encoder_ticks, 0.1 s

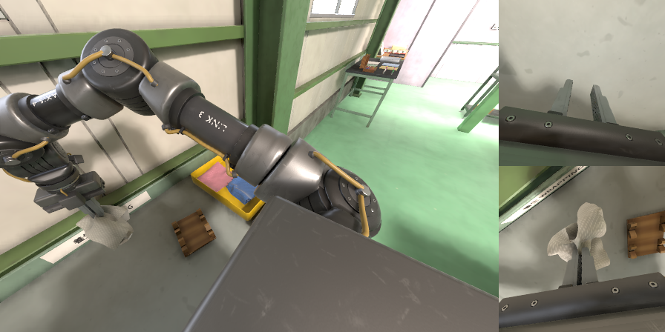R joints 115 -1 -124 72 -63 33 6, 604 -64 209, 1 1 -100, -39 -92 -1, 3. L joints 123 60 -121 131 -78 10 129, 394 387 182, 0 0 -100, 47 88 0, 31. Torso joints 722. Base. Head -58 42. Camera 95 -71 625, 39 -63 -67, -85 -53 0
3352,2039,634,2867,1327,2428,2120,3,3443,2732,670,3536,1158,2163,3519,31,722,0,0,2048,1388,2525

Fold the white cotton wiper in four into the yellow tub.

3344,1975,607,2798,1341,2466,2040,0,3443,2732,670,3536,1158,2163,3520,31,722,0,0,2048,1389,2525
